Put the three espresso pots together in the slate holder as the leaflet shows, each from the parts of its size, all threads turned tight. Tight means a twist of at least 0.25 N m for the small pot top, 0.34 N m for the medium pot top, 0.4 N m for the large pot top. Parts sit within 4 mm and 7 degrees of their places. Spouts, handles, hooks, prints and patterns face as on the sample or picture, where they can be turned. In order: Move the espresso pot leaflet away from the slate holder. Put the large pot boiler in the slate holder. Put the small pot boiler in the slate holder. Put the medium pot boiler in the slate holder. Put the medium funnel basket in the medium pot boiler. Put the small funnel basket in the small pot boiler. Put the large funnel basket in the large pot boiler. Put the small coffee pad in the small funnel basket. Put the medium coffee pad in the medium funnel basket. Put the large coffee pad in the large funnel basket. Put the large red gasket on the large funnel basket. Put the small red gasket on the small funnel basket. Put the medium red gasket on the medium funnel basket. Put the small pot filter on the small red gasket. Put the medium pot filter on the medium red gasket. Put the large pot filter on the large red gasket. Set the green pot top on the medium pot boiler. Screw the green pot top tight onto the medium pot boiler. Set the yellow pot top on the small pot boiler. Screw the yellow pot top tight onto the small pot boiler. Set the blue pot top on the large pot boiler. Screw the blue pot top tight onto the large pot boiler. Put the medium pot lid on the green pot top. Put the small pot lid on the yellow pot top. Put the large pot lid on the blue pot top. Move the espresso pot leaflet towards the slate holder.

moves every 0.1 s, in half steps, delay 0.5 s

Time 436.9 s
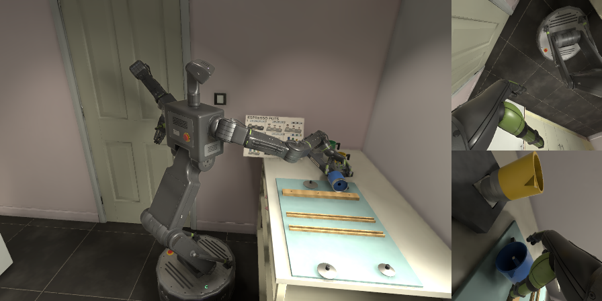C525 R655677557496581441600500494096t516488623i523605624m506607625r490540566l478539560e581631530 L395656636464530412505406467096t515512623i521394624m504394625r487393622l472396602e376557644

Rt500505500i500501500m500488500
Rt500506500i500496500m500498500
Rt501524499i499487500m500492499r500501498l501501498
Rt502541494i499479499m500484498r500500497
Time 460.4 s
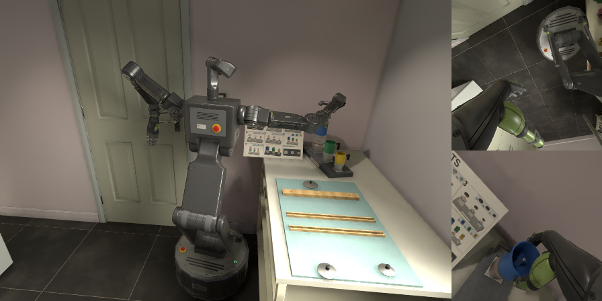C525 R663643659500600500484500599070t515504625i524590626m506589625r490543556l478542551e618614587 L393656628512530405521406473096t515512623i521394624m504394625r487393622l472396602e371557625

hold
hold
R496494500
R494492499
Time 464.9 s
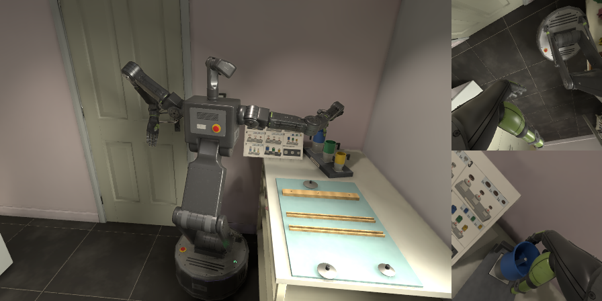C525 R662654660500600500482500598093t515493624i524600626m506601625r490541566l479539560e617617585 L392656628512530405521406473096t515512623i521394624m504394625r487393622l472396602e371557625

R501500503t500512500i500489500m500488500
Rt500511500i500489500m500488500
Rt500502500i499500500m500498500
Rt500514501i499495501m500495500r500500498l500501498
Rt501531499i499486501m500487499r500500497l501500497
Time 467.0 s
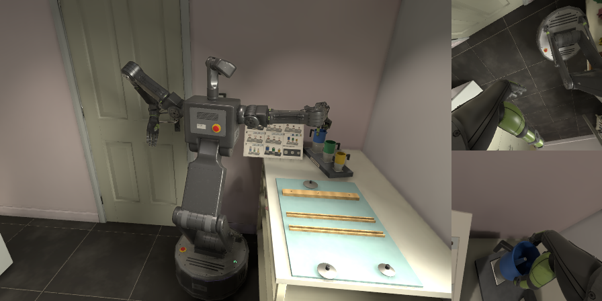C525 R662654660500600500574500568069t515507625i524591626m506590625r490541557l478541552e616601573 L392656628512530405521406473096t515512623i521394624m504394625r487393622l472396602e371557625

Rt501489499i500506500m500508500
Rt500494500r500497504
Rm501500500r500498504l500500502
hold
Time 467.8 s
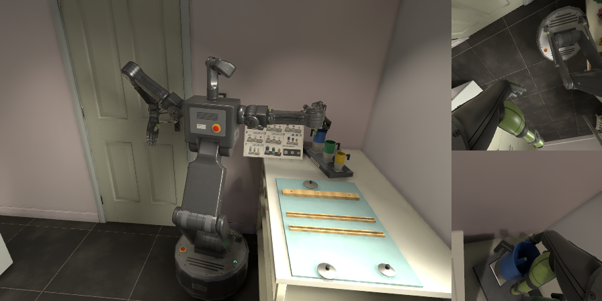C525 R662654660500600500579500562095t515492624i524601626m506602625r490539561l478540556e616602573 L392656628512530405521406473096t515512623i521394624m504394625r487393622l472396602e371557625

R497472501
R497466501
R498468499500498500500
R500478500500480500500
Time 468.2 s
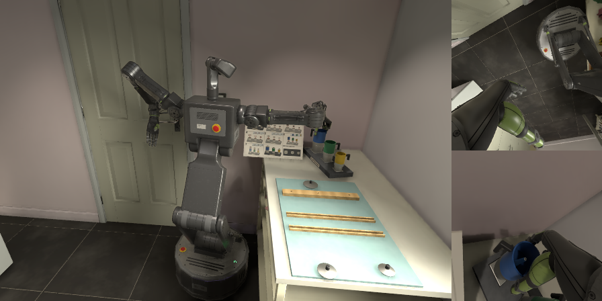C525 R662654660500600500579500562094t515493624i524601626m507602625r490539565l479540558e616602573 L392656628512530405521406473096t515512623i521394624m504394625r487393622l472396602e371557625

R500490500500460500500
R500496500500442500500
R502496501500430500500
R502498501501432498500
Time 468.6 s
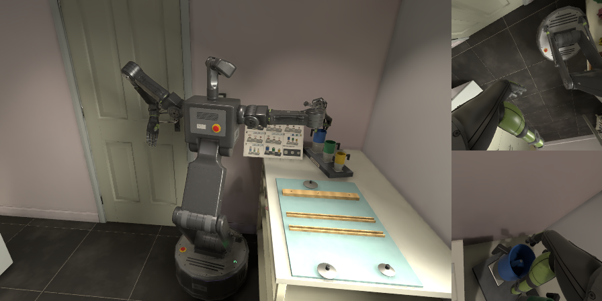C525 R662648660500600500578500562094t515493624i524601626m507602625r490540566l478540559e616602573 L392656628512530405521406473096t515512623i521394624m504394625r487393622l472396602e371557625

R500498500501444498500
R497498501501464498500
R497498501
hold
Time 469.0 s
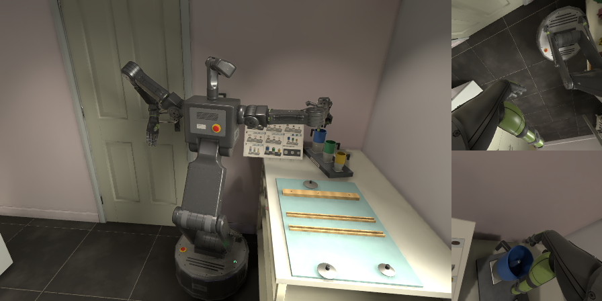C525 R662647660499600500547500588094t515493624i524601626m507602625r490540566l478540559e616602572 L392656627512530405521406473096t515512623i521394624m504394625r487393622l472396602e371557625

hold
R498508499
R499518497
R499526497
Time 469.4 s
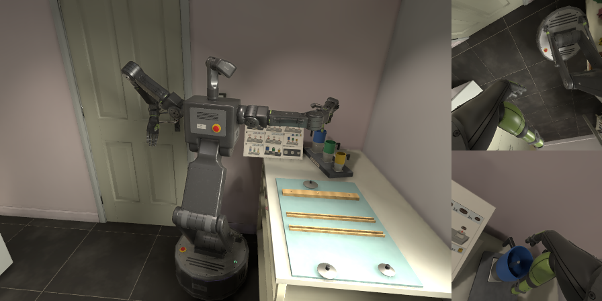C525 R662647660500600501521499598094t515493624i524601626m507602625r490540566l478540559e617606575 L393656628512530405521406473096t515512623i521394624m504394625r487393622l472396602e371557625

R500528500t500506500i500496500m500494500
R499522502t500512500i500490500m500488500
R497514501i500491499m500489500
R497506501t500503500i500493499m500495500
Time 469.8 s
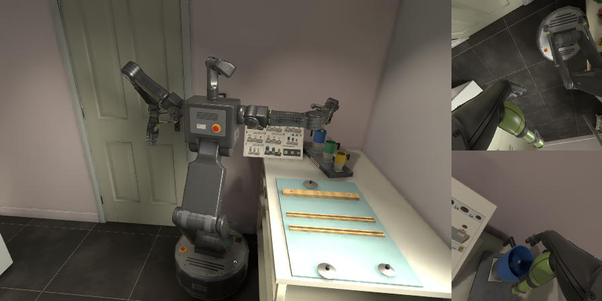C525 R662649660500600501521499598094t515493624i524601626m507602625r490540566l478540559e616605575 L392656627512530405521406473096t515512623i521394624m504394625r487393622l472396602e371557625

Rt500502500i500501500
Rt501515500i499496501m500493499r500501498l501500498
Rt502528498i499489501m499486498r500500497
Rt502534496i499483501m499482498r500500497l501500497
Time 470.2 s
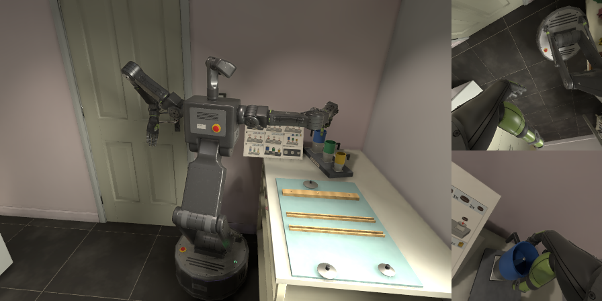C525 R663654660500600501521499598075t515503625i524593626m507592625r490540566l478540559e616605574 L392656628512530405521406473096t515512623i521394624m504394625r487393622l472396602e371557625

R498498499498502499500t502530497i499484501m500483498r500500497
R498498499499518502500t501529497i499484500m500482498r500500497l500500498
R498498499499536502500t501527497i499485500m500483498r500500497l500500498
R498498499498552499500t501527497i499486500r500500497l500500498
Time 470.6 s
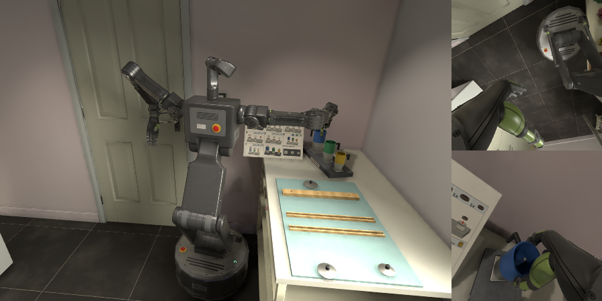C525 R662654660500600501521499598071t515506625i524593626m506592625r490540564l479540558e616605574 L392656628512530405521406473096t515512623i521394624m504394625r487393622l472396602e371557625

R496500498498566499500t501525497i499487500m500485498l500501498
R496500498499574502500t501524498i499488500r500501498l500501498
R496500498499576502500t501522498i499489500m500486499l500501498
R496500498500580500500t501519498i499490500m500488499r499501498l500501498
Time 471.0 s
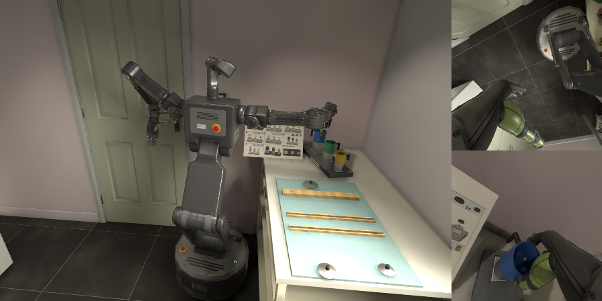C525 R662654660500600500534500594070t515506625i524591626m506591625r490540560l479540555e616603573 L392656628512530405521406473096t515512623i521394624m504394625r487393622l472396602e371557625

R498500499500582500500t500517499i499491500m500489499
R498498499499570502500t500515500i499493501m499490500r500501499
R498498499499554502500t500512500i499495501m499492500
R498498499499532502500t500506500i499497500m500497500
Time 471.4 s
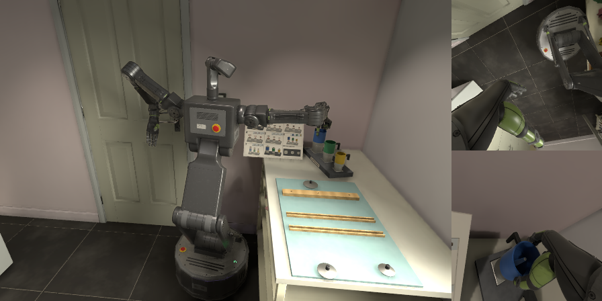C525 R662654660500600500577500564071t515506625i524592626m507591625r491541558l479541553e616601573 L392656628512530405521406473096t515512623i521394624m504394625r487393622l472396602e371557625

Rt500501500i500501500m500501500r500499500
Rt500498500i500503500m500503500
Rt500496500i500504500m500504500
Rt500487499i500507500m500511500r500500503l500499501
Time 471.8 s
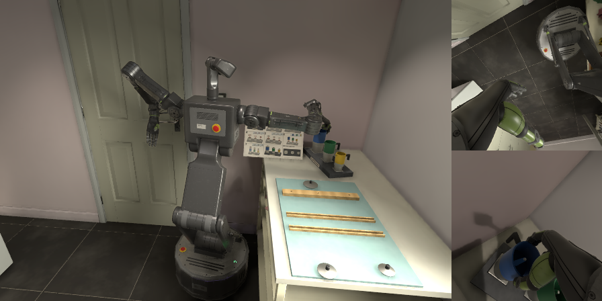C525 R662654660500600501599499517072t515505625i524592626m506591625r490542556l478542551e617617581 L392656628512530405521406473096t515512623i521394624m504394625r487393622l472396602e371557625

R497498501500500500500t500489500i500507500m500508500r500499504l500498505
Rt500494500m500504500r500500507l500499504
Ri499501500
R500498500l500500502
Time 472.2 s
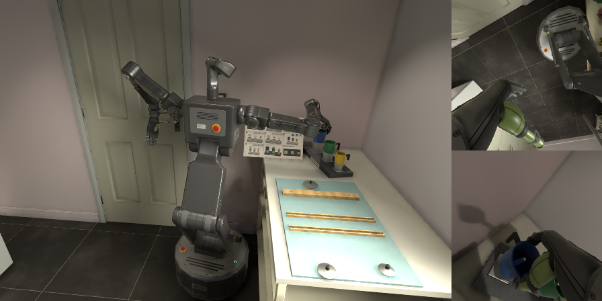C525 R662654660500600500599500512077t515502624i524595626m507594625r490541557l478542551e617619583 L392656628512530405521406473096t515512623i521394624m504394625r487393622l472396602e371557625

Rr500500502
R498496499r500500502
R498494499l501500502
R498486499
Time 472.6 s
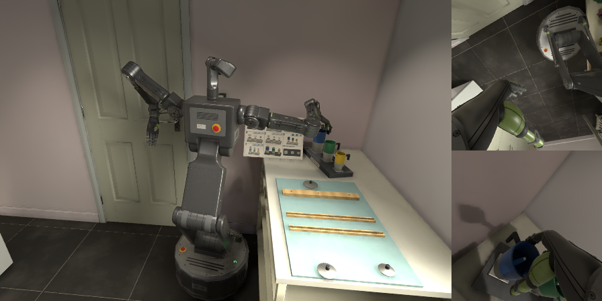C525 R662654660500600500599500512095t515492624i524602626m507602625r490540563l478540555e617619583 L392656628512530405521406473096t515512623i521394624m504394625r487393622l472396602e371557625

R500476500
R499468502l500499501
R497464501
R498474499500486500500
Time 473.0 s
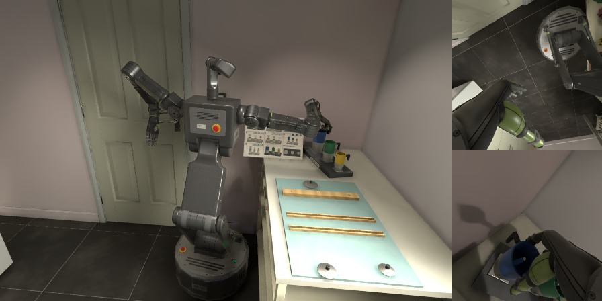C525 R662654660500600500599500512094t515492624i524602626m507601625r490540565l478540557e617619583 L392656628512530405521406473096t515512623i521394624m504394625r487393622l472396602e371557625

R499488497500466500500
R499496497500442500500
R498498499500422500500
R498496499500414500500e490418456
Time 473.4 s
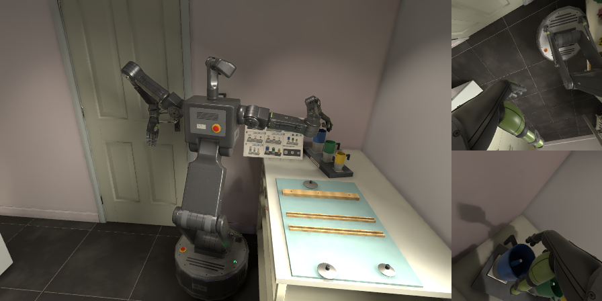C525 R662648660500600500599500512094t515492624i524602626m507601625r490540566l479539559e617618585 L392656628512530405521406473096t515512623i521394624m504394625r487393622l472396602e371557625

R500496500503414499500
R504494502503418499500
R504496502503420499500
R504498502502420501500
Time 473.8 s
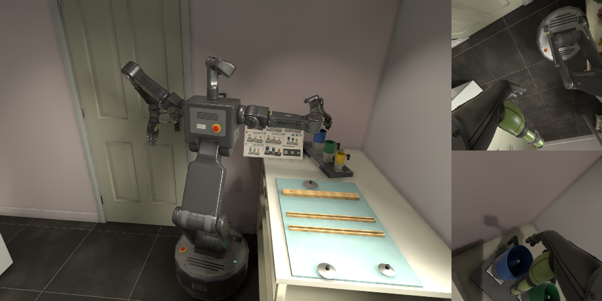C525 R662647659500600499586501551094t515492624i524602626m507601625r490540566l479539559e617606575 L392656628512530405521406473096t515512623i521394624m504394625r487393622l472396602e371557625

R504498500501416498500
R502500501501416498500
R498500504499430497500
R496500505498450499500
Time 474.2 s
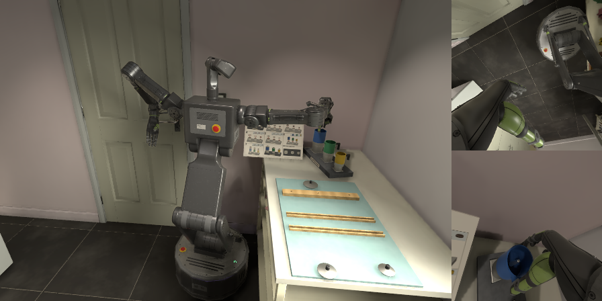C525 R662647659500600500540500592094t515492624i524602626m507601625r490540566l479539559e616602573 L392656627512530405521406473096t515512623i521394624m504394625r487393622l472396602e372557625

R496498500498476499500
hold
hold
hold
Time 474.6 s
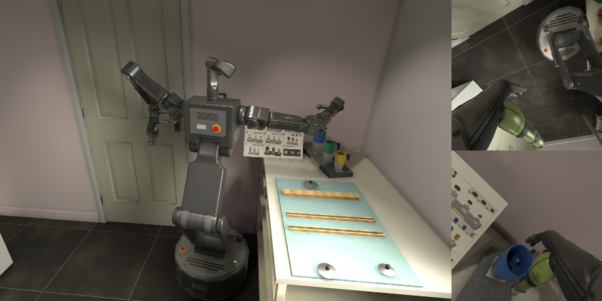C525 R663647660500600501482499598094t515492624i524602626m507601625r490540566l479539559e617618589 L393656627512530405521406473096t515512623i521394624m504394625r487393622l472396602e372557625

hold
R497506501
R497516501
R498526499
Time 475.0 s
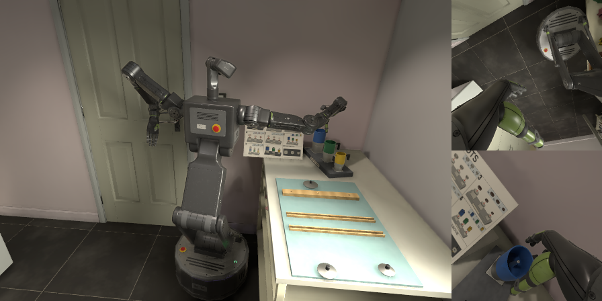C525 R663647660500600500471500596094t515492624i524602626m507601625r490540566l479539559e617618593 L392656628512530405521406473096t515512623i521394624m504394625r487393622l472396602e372557625

R498528499t500505500i500495500m500494500
R498522499t500511500i500489500m500488500
R498514499t500511500i500489500m500489500
R498506499t500504500i500499500m500498500
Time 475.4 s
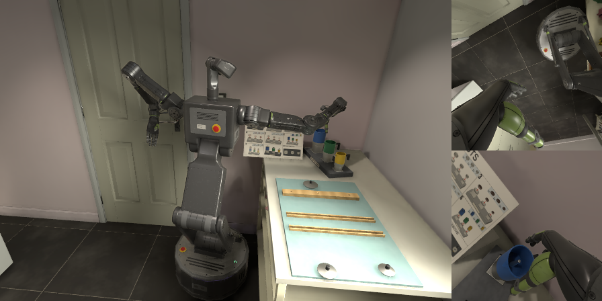C525 R663649660500600500471500596094t515492624i524602626m507601625r490540566l479539559e617619593 L392656628512530405521406473096t515512623i521394624m504394625r487393622l472396602e371557625

Rt500514501i500495501m500494500r500500498l500501498
Rt501528499i499488501m499487499r500500497l501500497
Rt502538496i499481501m499481498l501501497
Rt502537495i499480500m500480497r500500497l501501498
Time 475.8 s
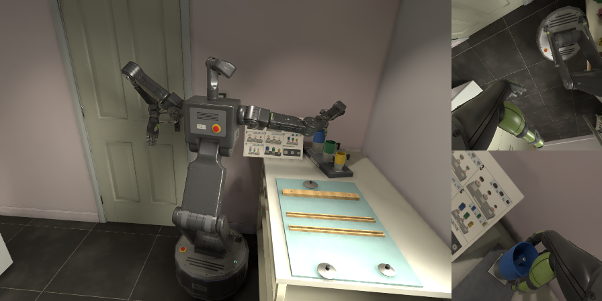C525 R663654660500600500471500596076t516502625i524593626m507593625r490540566l479539559e617620591 L392656628512530405521406473096t515512623i521394624m504394625r487393622l472396602e371557625

R498498499500502500500t503539492i499477499m500476496r500500497l500500498
R498500499500516500500l500500498e499488469
R499498497500536500500m500477496r499500497l500500498
R500498496500560500500t503540492i498479499l500501498
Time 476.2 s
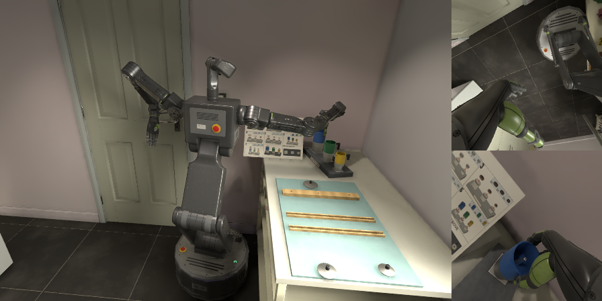C525 R663654660500600500471500596070t515507626i524593626m506592625r491540563l479539557e617621591 L392656628512530405521406473096t515512623i521394624m504394625r487393622l472396602e371557625

R496498498500576500500t503537494i498480500m500480497r500501497l500501498
R494498499500580500500t502532496i498482500m499482498l500501498e492402441
R495500497502578501500t502527497i498485500m499484498r500501498
R495500497501574503500t502525497i498486500m500485498r500501499l500501499
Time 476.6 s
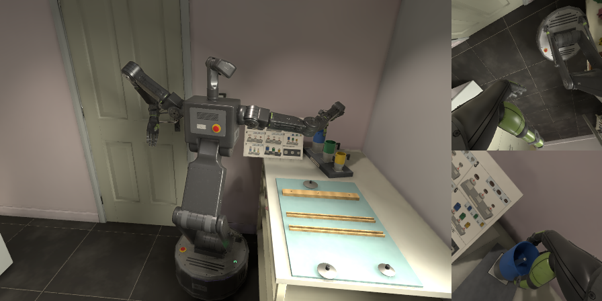C525 R663654660500600500484500599069t515507625i524591626m506591625r490540560l479540554e617618585 L392656628512530405521406473096t515512623i521394624m504394625r487393622l472396602e371557625

R494500499499572502500t501524498i498487500m500486498
R496502500497574501500t501522498r499501499
R496500500497578501500t501521499m500486499r499501499
R496500498500578500500t501520499i499488501m500487499
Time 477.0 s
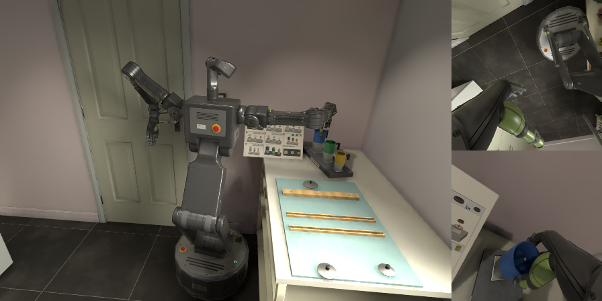C525 R662654659500600500541500591070t515507625i524592626m506591625r490541557l478541552e616600572 L392656627512530405521406473096t515512623i521394624m504394625r487393622l472396602e371557625

R499498497500564500500e505596536
R499498497500544500500t500512500i499493501m500493500
R496498498500522500500t500502500i500499500m500499500
Rt500499500i500502500m500502500
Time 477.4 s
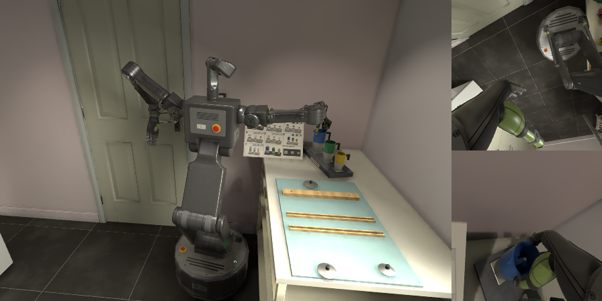C525 R662654660500600500583500556070t515506625i523592626m506591625r490542556l478542551e616602574 L392656628512530405521406473096t515512623i521394624m504394625r487393622l472396602e371557625

Rt500497500i500504500m500504500
Rt499491500i499507500m500508500r500499501l500499501
Rt499489499i500509499m500509500r500499502l500500503
Ri500504499m500506500r500498506l500499504
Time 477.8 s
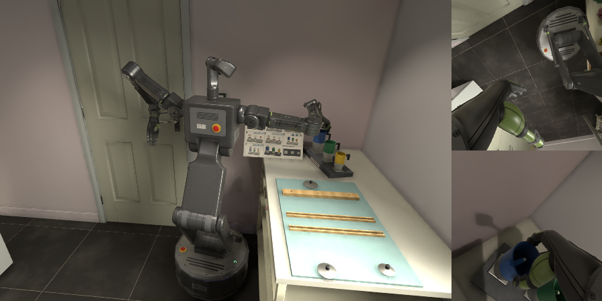C525 R662654660500600501597499524072t516505625i524592626m506591625r490542556l478542551e617616580 L392656628512530405521406473096t515512623i521394624m504394625r487393622l472396602e371557625

Rm500502500l501497504
Ri500499500l501498505
R500498500t500499500r500500502
Rr500500502
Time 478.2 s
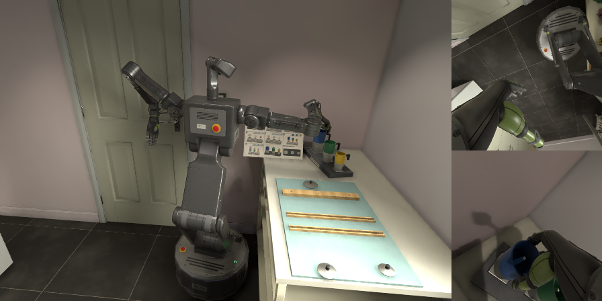C525 R662654659500600500597500524089t515496625i523601626m506600625r490542557l478541552e617616580 L392656627512530405521406473096t515512623i521394624m504394625r487393622l472396602e371557625

Rr500500502l501500502
R497490501r500500502
R497478501r500500502
R500470500
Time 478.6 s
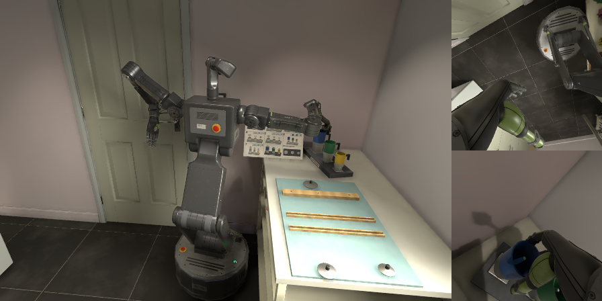C525 R662654659500600500597500524094t515493624i524601625m506602625r490540562l478539558e617616580 L392656628512530405521406473096t515512623i521394624m504394625r487393622l472396602e371557625

R500466500
R498470499500492500500
R498482499500474500500
R498494499498450499500
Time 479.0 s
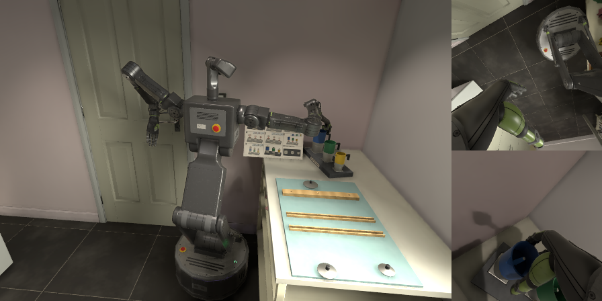C525 R662652660500600500597500524094t515492624i524601625m506602625r490540565l479539560e617616580 L392656628512530405521406473096t515512623i521394624m504394625r487393622l472396602e371557625

R498498499500428500500e492396456
R497496501502416501500
R503494499503418499500
R504496500503420499500
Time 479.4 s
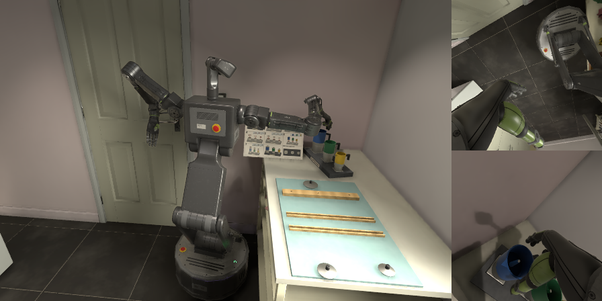C525 R662647660500600500595500533094t515492624i524601625m506602625r490540566l479539560e617613579 L392656628512530405521406473096t515512623i521394624m504394625r487393622l472396602e371557625

R504498502500420500500
R504498502501418498500
R502498501501420498500
R499498502501432498500
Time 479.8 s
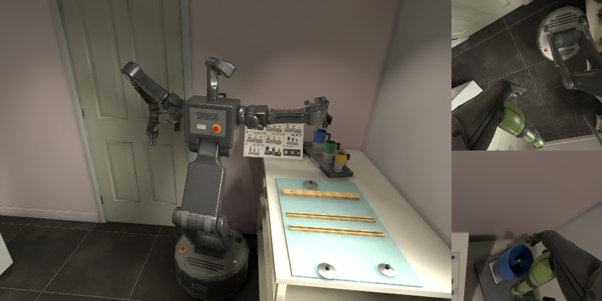C525 R662647659500600499561500579094t515492624i524601625m506602625r490540566l479539560e615598572 L392656627512530405520406473096t515512623i521394624m504394625r487393622l472396602e371557625

R496500503498452499500
R497498501498478499500
hold
hold
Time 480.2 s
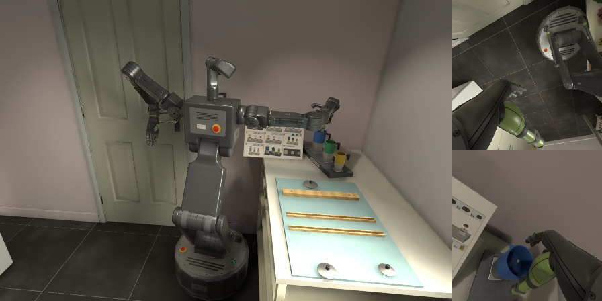C525 R663647659500600500505500600094t515492624i524601625m506602625r490540566l479539560e617612579 L392656627512530405521406473096t515512623i521394624m504394625r487393622l472396602e371557625

hold
R498498499
hold
R497506501
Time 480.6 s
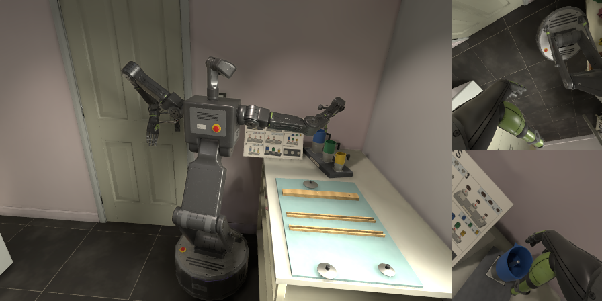C525 R663647660500600500483500599094t515492624i524601625m506602625r490540566l479539560e617618588 L392656628512530405521406473096t515512623i521394624m504394625r487393622l472396602e372557625

R498516499
R498524499
R497528501t500504500i500496500m500496500
R497524501t500512500i500488500m500488500
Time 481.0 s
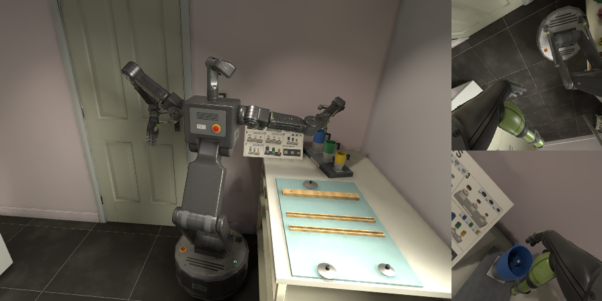C525 R662647660500600500483500599094t515492624i524601625m506602625r490540566l479539560e617618588 L392656628512530405521406473096t515512623i521394624m504394625r487393622l472396602e371557625

R498516499i500489500m500488500
Rt500508501i500496501m500496500l500500499
R498502499t501518501i499492501m500493500r500501498l500500497
Rt501520500i499490501m500492499r500500497
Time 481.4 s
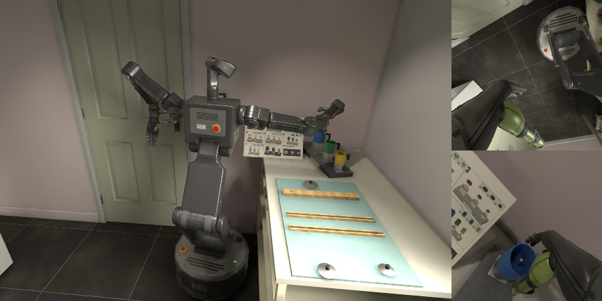C525 R662652660500600500483500599092t515493624i523600625m506601625r490540566l479539560e617619586 L392656628512530405521406473096t515512623i521394624m504394625r487393622l472396602e371557625

Rt502529498i499484501m500485499r500500497l501500497
Rt503537495i499479500m500481498r500500497l501501497
Rt503538495r500500497
R499500497500516500500t503540492i498476498m500478496r500500497l500500498
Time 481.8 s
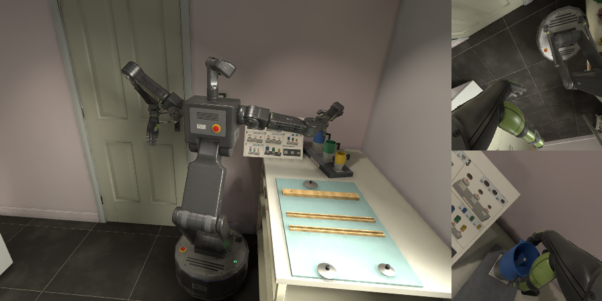C525 R662654660500600500483500599073t515505625i524592626m506593625r490540565l479539559e617619586 L392656628512530405521406473096t515512623i521394624m504394625r487393622l472396602e371557625

R499500497500538500500r500501497l500500498
R498498499498558499500t504540492m500479497l500500498
R496500498500570500500t503539493i498478499m500480497r500501497l500501498e496396443
R496500498502576501500t503534495i498480500m500483498
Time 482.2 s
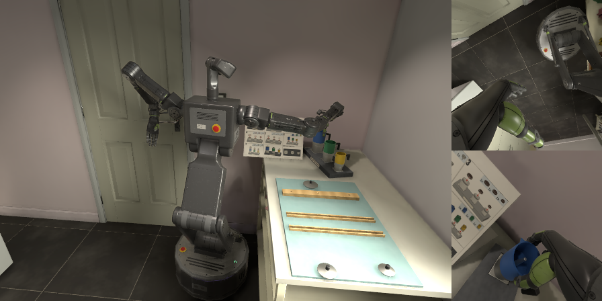C525 R662654660500600500483500599070t514507625i524592626m506592625r490540561l479540555e617619586 L392656628512530405521406473096t515512623i521394624m504394625r487393622l472396602e371557625

R497500496501576503500t503530496i498483500m500485498r500501498l500501499e491430482
R496502500499572502500t502527497i498484500m500486499l500501499
R494502499497572501500t501526497r500501499e500492504
R494502499499576502500t501523498i499485500m500487499r499501499
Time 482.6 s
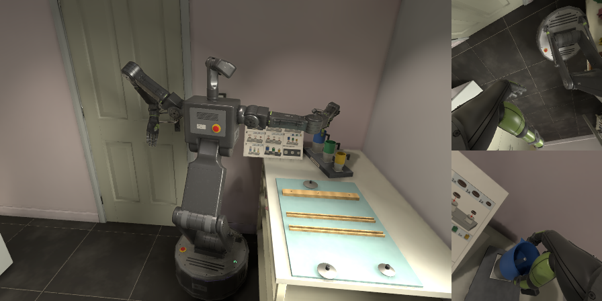C525 R662655660501600500522500598070t515506625i524591626m506591625r490541558l479540552e616605575 L392656628512530405521406473096t515512623i521394624m504394625r487393622l472396602e371557625

R496502498499582502500t501521498i499486500m500488499
R499500497500574500500t501520499e509628537
R499500497500558500500t501516499i499490500m500491499
R496500498497534501500t500506500i499497500m500497500
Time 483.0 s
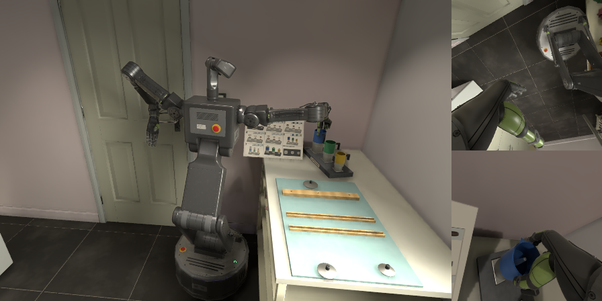C525 R662654660500600500570500571070t515506625i524592626m506592625r490542556l478542551e615596573 L392656628512530405521406473096t515512623i521394624m504394625r487393622l472396602e371557625

R496500498t499500500i500502500m500502500
Rt499498500i500503500m500503500
Rt499496500i500505500m500505500
Rt500488499i499509500m500510500r500499502l500499501
